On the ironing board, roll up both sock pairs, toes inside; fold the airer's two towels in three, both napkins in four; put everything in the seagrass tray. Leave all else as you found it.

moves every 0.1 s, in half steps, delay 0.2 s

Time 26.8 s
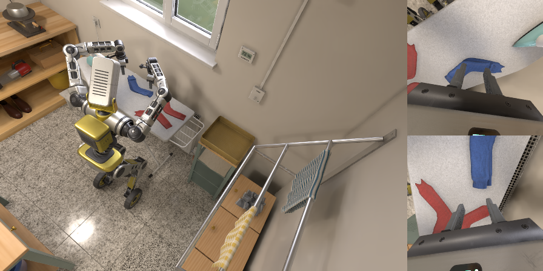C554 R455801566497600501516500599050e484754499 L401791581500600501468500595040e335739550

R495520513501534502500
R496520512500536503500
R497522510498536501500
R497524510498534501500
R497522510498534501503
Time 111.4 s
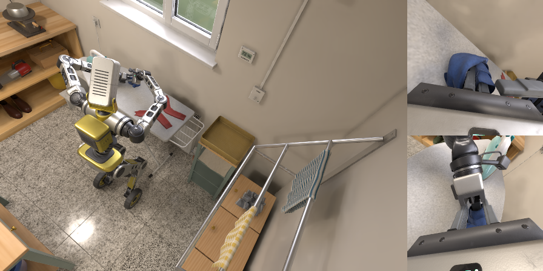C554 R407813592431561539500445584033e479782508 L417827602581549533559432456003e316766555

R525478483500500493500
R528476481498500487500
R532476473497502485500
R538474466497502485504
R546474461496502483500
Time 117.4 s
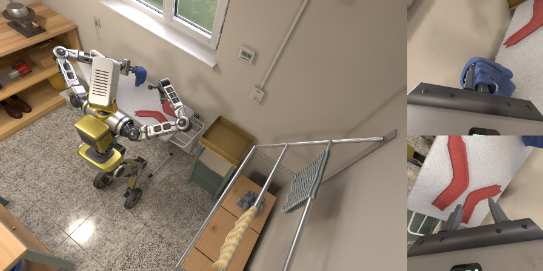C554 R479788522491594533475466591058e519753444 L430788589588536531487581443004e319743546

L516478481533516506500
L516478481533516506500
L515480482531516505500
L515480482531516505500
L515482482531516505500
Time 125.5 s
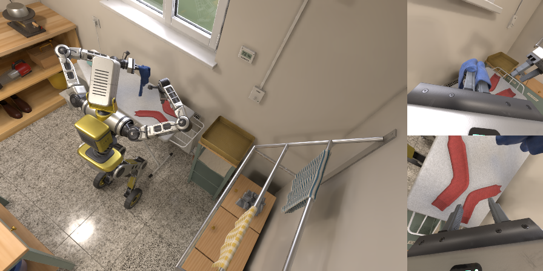C554 R479788522491594533475466591058e519753444 L447768570596524515516500401004e325739546

L498500501500500500500
hold
L500500500
hold
hold
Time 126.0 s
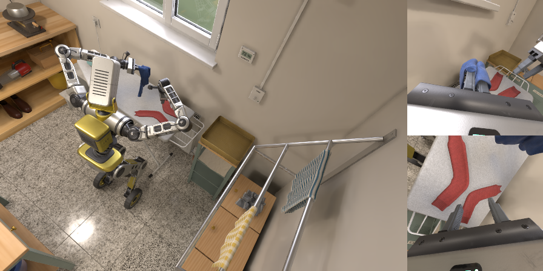C554 R479788522491594533475466591058e519753444 L447768570596524515515504401004e325739546

hold
hold
hold
hold
hold
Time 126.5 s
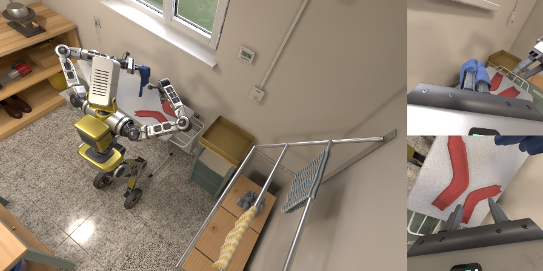C554 R479788522491594533475466591058e519753444 L447768570596524515515504401004e325739546

hold
hold
hold
hold
hold
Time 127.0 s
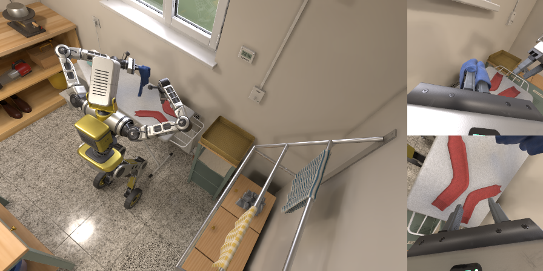C554 R479788522491594533475466591058e519753444 L447768570596524515515504401004e325739546

hold
hold
L497514507498500501500
L496528515498498504500
L494534519496498505500
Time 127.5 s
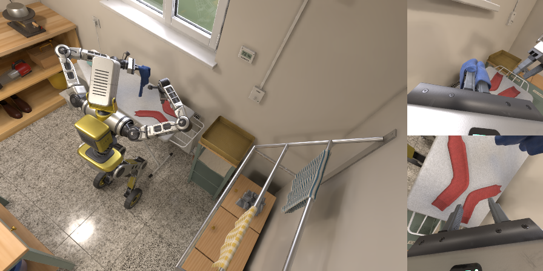C554 R479788522491594533475466591058e519753444 L447768570596524515515504401004e325739546

L495534518496498505500
L494534519498496504500
L492534520498496504500
L489534522498496504500
L486532525495496503500
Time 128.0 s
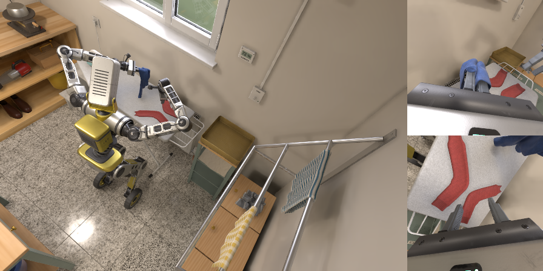C554 R479788522491594533475466591058e519753443 L445777575594528517517501402004e326742549

L487532526497494502500
L485532528498494504500
L483532529498494504500
L480532531498492504500
L479532532498492504500
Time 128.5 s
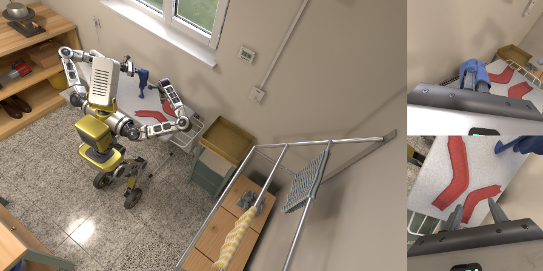C554 R479788522491594533475466591058e519753443 L442786581593532520522499402004e325747551

L477530533498492504500
L476530536500492503500
L476530536500492503500
L476528536500490503500
L475528537501490504500
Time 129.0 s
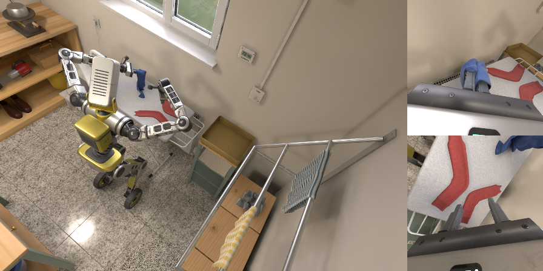C554 R479788522491594533475466591058e519753443 L436794590590535526528498404004e322751552

L475528537501490504500
L475528537501490504500
L476526539501492504500
L476526539501492504500
L475526537501492504500
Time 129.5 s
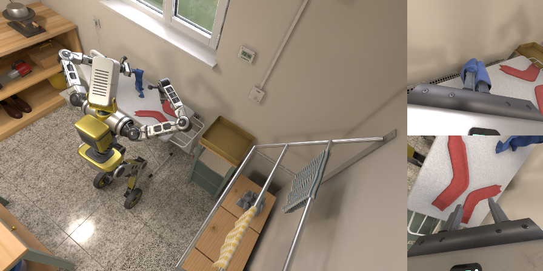C554 R479788522491594533475466591058e519753443 L429801600586538534537499407004e321753553

L475524534502492506500
L476524536503492505500
L478524535503492505500
L479522532503492505500
L481520528503494508500
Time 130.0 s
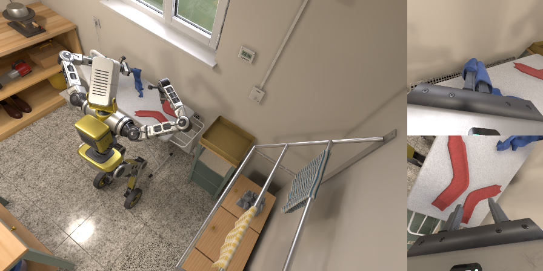C554 R479788522491594533475466591058e519753443 L423808609582541540543502410004e320757554

L482520527503494508500
L481522525505496507500
L481520525505496507500
L484518523503496505500
L490510514
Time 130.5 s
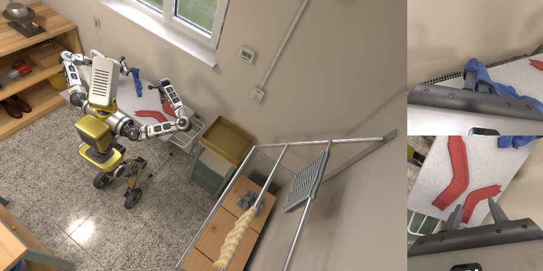C554 R479788522491594533475466591058e519753443 L417814617577544545547508412004e321758555

L496504505
hold
hold
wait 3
R490502510496500498500
R478504520493502497500
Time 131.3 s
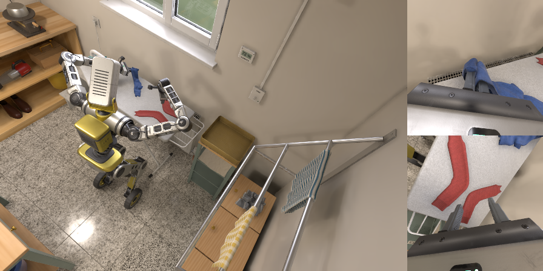C554 R479788522491594533475466591058e519753444 L416816619576545547548509413004e321759556

R467508530492504499500
R461510535493504500497
R457512540493502500500e472474558
R453512545493502497497
R448514548493504497500
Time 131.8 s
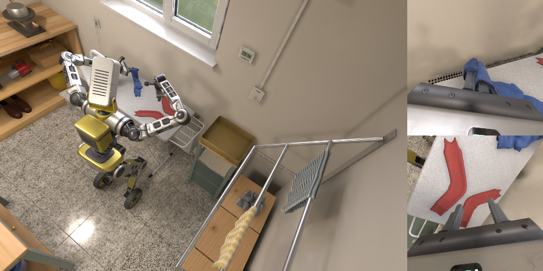C554 R471790529492596527477472593055e516749453 L416816619576545547548510413004e321759556

R445518551493504497500
R445522553493502500500
R443524555493502500497
R441528556494504499500
R441532556493504497500e440502571
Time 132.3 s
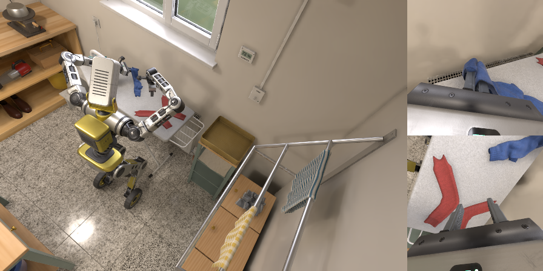C554 R457794542495598520479479595051e505745472 L416816619576545547548510413004e321759556

R441538556493502497500e438508568
R443542555494502499497e438516565
R448546551494504499500
R453550548493504500500
R457554543492502499500
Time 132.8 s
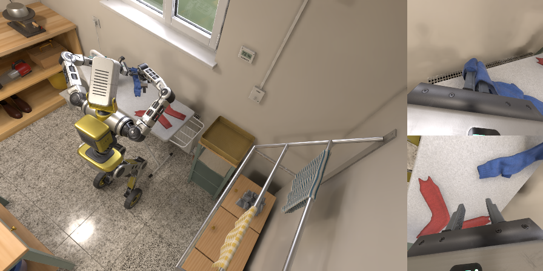C554 R442804557497599514481486597048e490747491 L416816619576545547548509413004e321759556

R461556539493502497497
R467556533494502499500
R471556528494504499500
R479554522493504497500
R483550517493504497497
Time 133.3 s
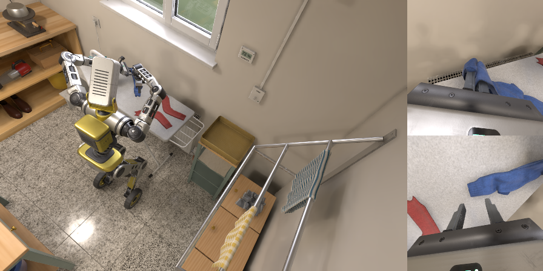C554 R431819567498600507484493598045e475756504 L416815619576545547548509413004e321759556

R489544512493502500500
R491536509494502499500
R495526503
R498518501
R503514500500500500500
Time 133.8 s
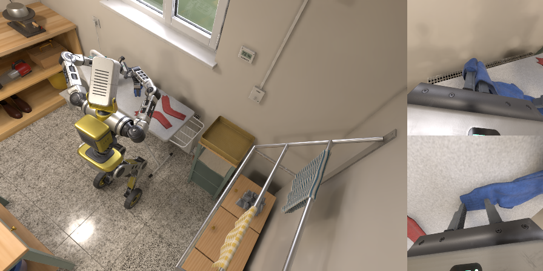C554 R427830571500600500487500599042e466766509 L416816619576545547548509413004e321759556

R501512502498500501494
R500508503
R499504506500500500494
R497504507
R499504508500500500494
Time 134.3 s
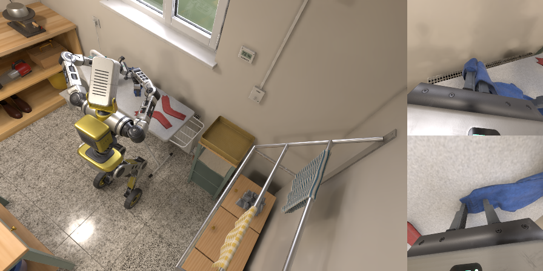C554 R428833571500600500487500599031e465768510 L416815619576545547548510413004e321759556

R499504508
R499504508502500499493
R499504508
R499504508500500500494
R499504508
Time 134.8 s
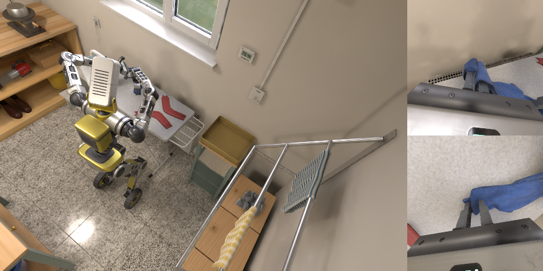C554 R427833573501600500487500599019e463769511 L416815619576545547548510413004e321759556

R499504508501500502493
R500504510503500500493
R498504511
hold
hold
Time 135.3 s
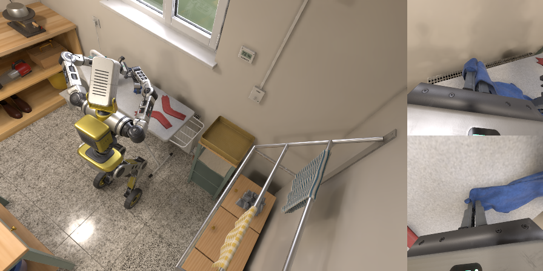C554 R427833575500600500487500599005e461770511 L416815619576545547548510413004e321759556

hold
R500502503
R501496502507500500500
R500488500514500502500
R500476497518500505500
R498468494518500502500
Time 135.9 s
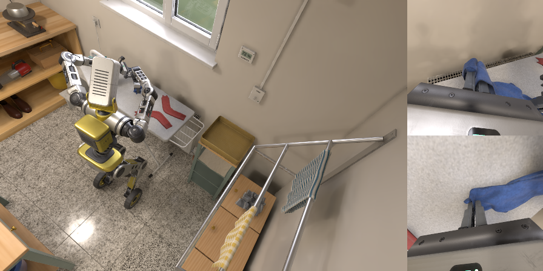C554 R427832575500600503487497599005e461770511 L416816619576545547548509413004e321759556

R497464492518500502500
R494462492517500503500e527458479
R494460495517500503500
R491458494517500503500 L500500500
R488456494517500503500
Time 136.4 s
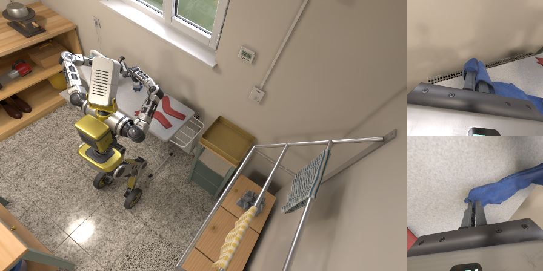C554 R426824574498598520487480597005e470760507 L416816619576545547548509413004e321760556

R485458493517500503500
R481460497518500502500
R480464499518500502500
R483468500518500502500
R483470500517500503500
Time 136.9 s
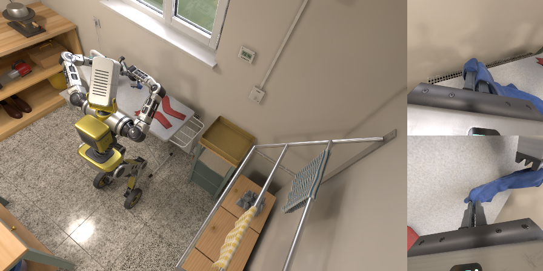C554 R422813572496593535488464593005e474751502 L416816619576545547548509413004e321760556

R484474501517500503500
R485480503516500501500
R491490501510500500500
hold
hold
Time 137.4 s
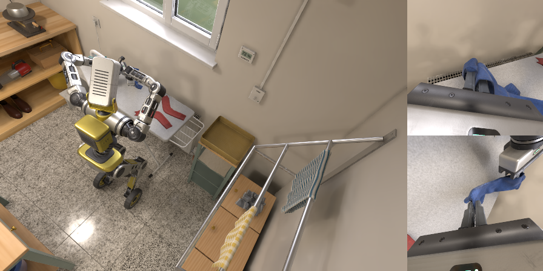C554 R418806573494587549489451586005e474745498 L416816619576545547548509413004e321760556

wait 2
R503500498 L503500498 B500500501
R504500495 L505500497 B502500504
R503500493 L505500494501502502500 B503500508
R503502490500502500500 L508500490 B505500512
R505500487500504500500 L511500488500504500500 B506500515
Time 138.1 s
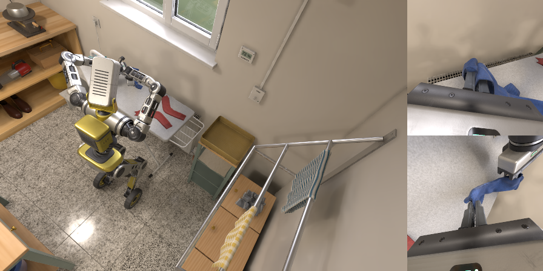C554 R418806572494587549489450586005e475745498 L416815619576545547548510413004e321759555

R510500483500504500500 L517500486500504500500 B507500518
R513500484500504500500 L520502483500504500500 B508500520
R516500481500506500500 L526500482500506500500 B509500522
R521500481500508500500 L532500480500508500500 B509500522
R522502480500508500500e513482484 L535500480500508500500 B508500522
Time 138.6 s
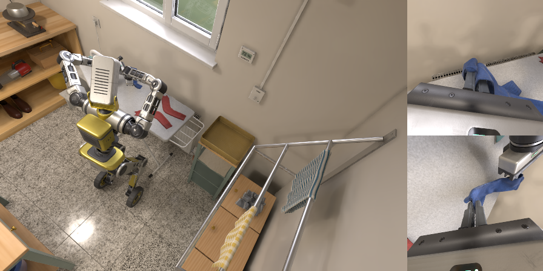C554 R415806573492587549486450585005e476743503 L412816619575545549550510414004e319757554

R525500480500508500500 L538500481500508500500 B508501521
R525498480500508500500 L538500481500508500500 B507501519
R526502484500508500500 L536502485500506500500 B507500516
R524500486500508500500 L537500486500506500500 B506500514
R522500487500506500500 L534498489500506500500 B504500511
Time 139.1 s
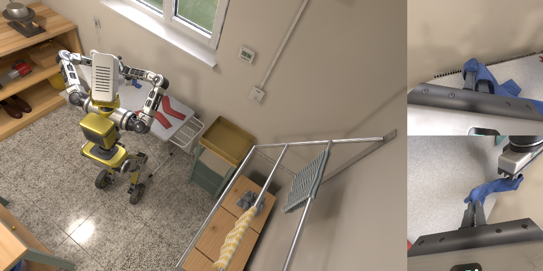C554 R414806573492587549485450585005e478739510 L410816620574545549551510414004e318756555

R519500492499504498500 L524500493500506500500 B502500507
R514500495500504500500 L521500495
R513500498500504500500 L520500498500504500500
R510500498 L516498499
R506498498500502500500 L506500501
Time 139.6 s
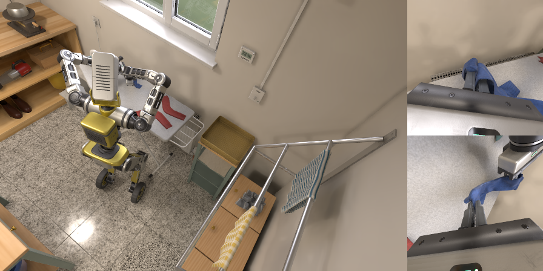C554 R416806573493587550487450586005e480738512 L413816619575545548549510414004e321756556

L503500500
hold
hold
hold
R494506499493504500500
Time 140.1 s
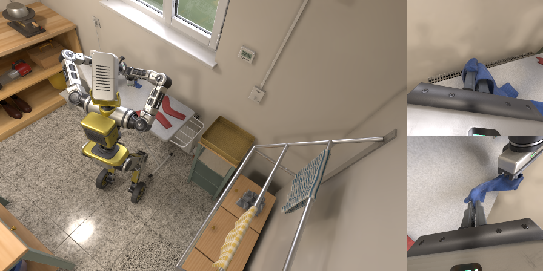C554 R418806572494587550489450586005e481737511 L416816619576545547548510413004e322756557

R486514498486508500500
R481520497483508500500
R478524496483508500500
R475528496481508501500
R473532497481508501500
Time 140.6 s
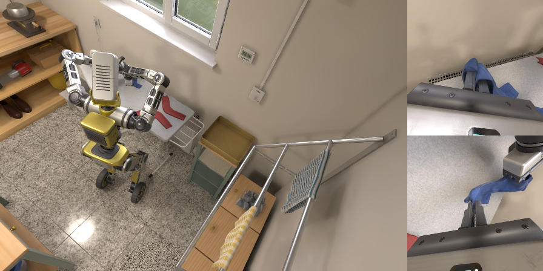C554 R415809572496591541493459591005e478739514 L416816619576545547548510413004e322756557

R473536497483508500500
R475538496483510500500
R478540493483510500500
R480542492483508500500
R484542491483508500500
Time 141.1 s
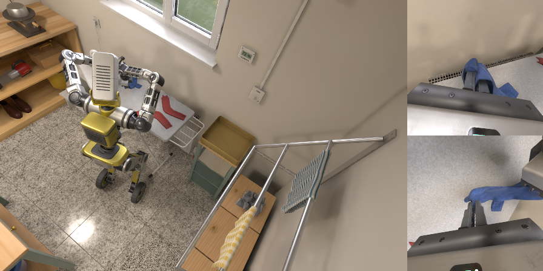C554 R408818571499597526501474597005e470745520 L416816619576545547548510413004e322756557

R486540490481508501500
R490536490481508501500
R494532492483508500500
R496528491483510500500
R497524492484508501508
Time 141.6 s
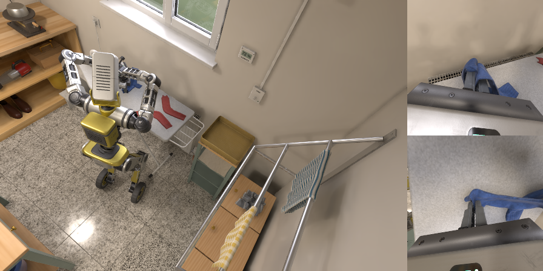C554 R404828568500600509508491599005e464754525 L416816619576545547548510413004e322756557

R499516491490504500500
R499510491497502500509
R499504488
R499500488500500500509
R498500490
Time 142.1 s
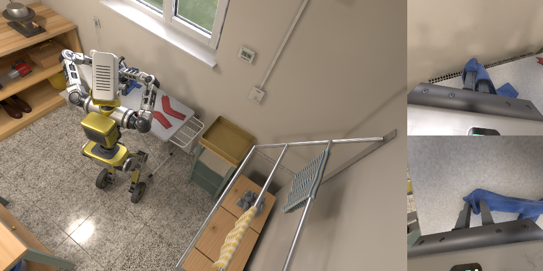C554 R404833566500600500513500599022e462759527 L416816619576545547548510413004e322756557

R498500490500500500509
R499500488
R500498490
R499492496
R500484500500498500500
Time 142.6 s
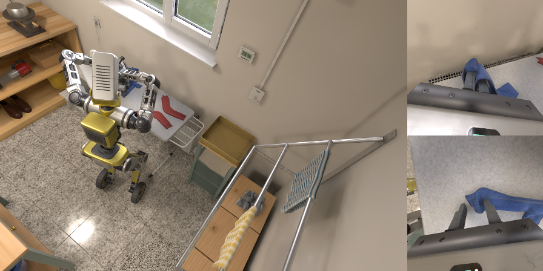C554 R404833563500600500513500599040e463758527 L416816619576545547548510413004e322756557

R502476503500488500500
R505470504500478500500
R510468508500470500500
R512468511500466500500
R518468515500466500500
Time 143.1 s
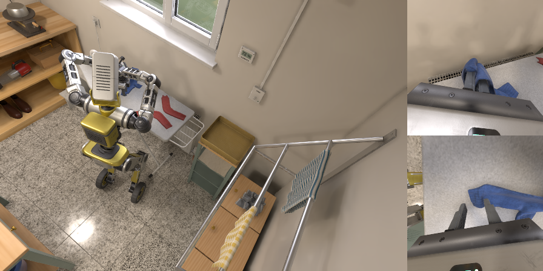C554 R404827563500600500502500600040e464756526 L416816619576545547548510413004e322756557

R521470520500466500500e509492496
R527472525500464500500
R528476527500464500500
R532480529500466500500
R535486532499466498500
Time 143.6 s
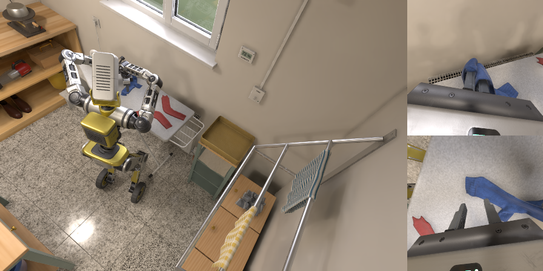C554 R410819568500600500470500595040e467754525 L416816619576545547548510413004e322756557

R534490535500464500500
R534494535500464500500
R534498535500466500500
R534502535500466500500
R531504534502464499500
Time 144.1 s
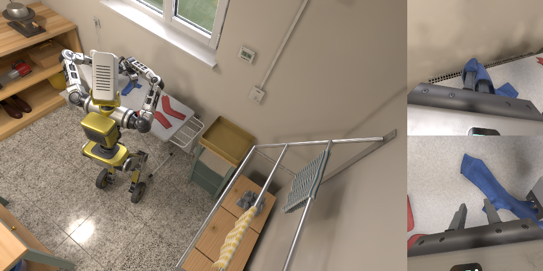C554 R419816577500600500441500581040e470757526 L416816619576545547548510413004e322756557

R528508534502464499500
R523512530500466500500
R521516530500466500500
R516516526500464500500
R510516522500464500500
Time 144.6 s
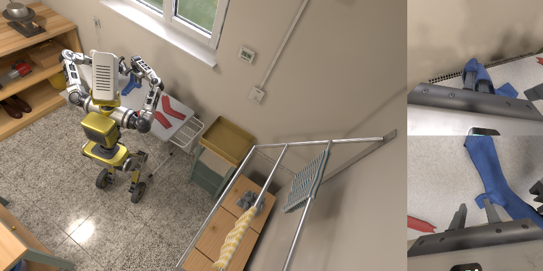C554 R426818586500600500419500559040e470762528 L416816619576545547548510413004e322756557

R508516519502466499500
R505516514502468499500
R501510509500478500500
hold
hold
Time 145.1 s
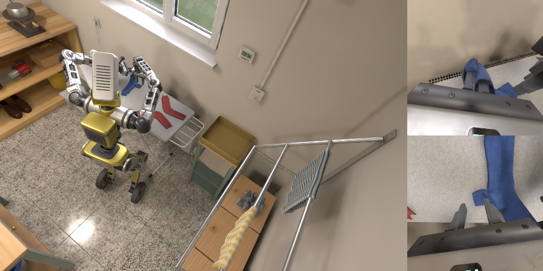C554 R429822591500600500405500531040e467767529 L416816619576545547548510413004e322756557

hold
R500508503
R500516507501502502500
R500526510502504503500
R500530510502504503497
R500532507501502504500
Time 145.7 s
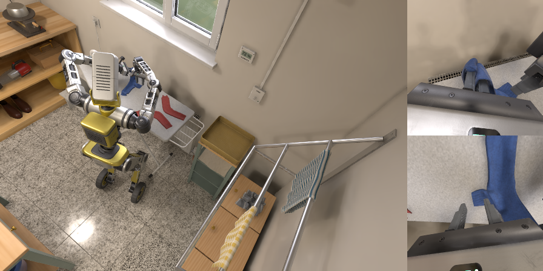C554 R428824592499600500405499530040e466768530 L416816619576545547548510413004e322756557

R499532506501502504500
R501526504
R500522503501502502494
R497512502501502502500
R495504503501502502494
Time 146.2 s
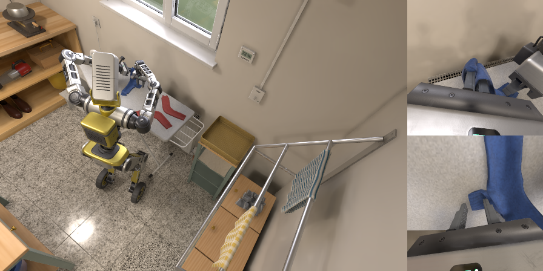C554 R428832594496600501405496532037e466773530 L416816619576545547548510413004e322756557

R492502503500500500500
R492502503500500500494
R491502501
R491502501500500500495
R491502501
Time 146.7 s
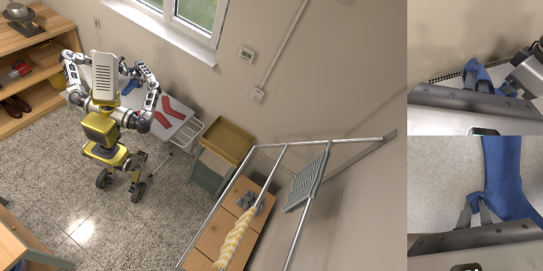C554 R427833594495600502406495533018e465774531 L416816619576545547548510413004e322756557

R492502503500500500493
R492502503500500500493
R492502503
R492502503
hold
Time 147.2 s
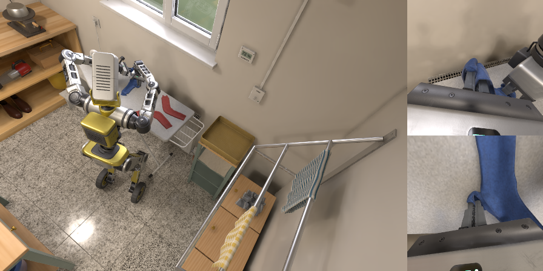C554 R425833595495600502406495534004e463774531 L416816619576545547548510413004e322756557

hold
hold
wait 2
R514498495499496498500 L500500500500500500510
R530492491499494498500 L500500500500500500520
R546486490499494498500
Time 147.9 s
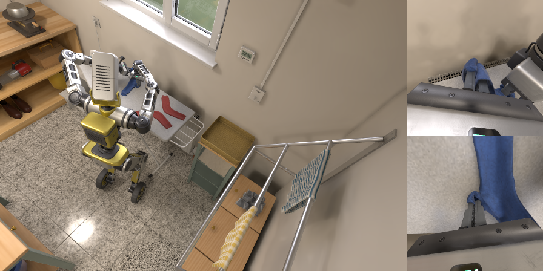C554 R424833595495600502406495533004e462775531 L416816619576545547548510413004e322756557

R554484487499494498500
R563482485499492498500
R569480483499492498500
R571474482499494498500e557474477
R571470482500494497500
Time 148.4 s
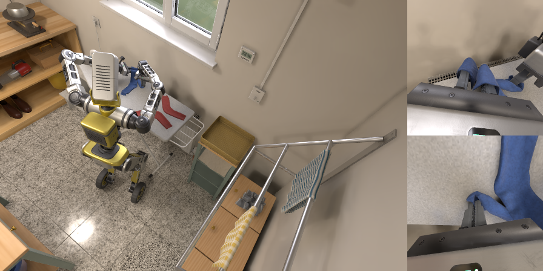C554 R436830592497600501404497528004e474771529 L416816619576545547548510413024e322756557

R567466485500494497500
R562464484499494498500
R553460485499492498500
R547460487498492497500
R536464489498494497500
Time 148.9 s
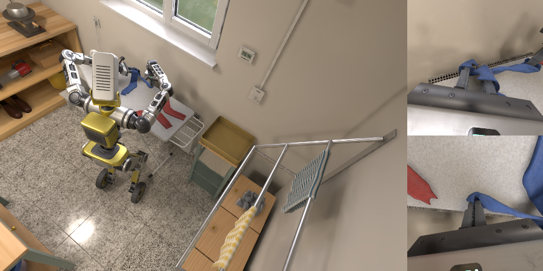C554 R455822588498600501402498522004e488765523 L416816619576545547548510413024e322756557

R527470493499494498500
R514482495
R504494499
R500500500
hold
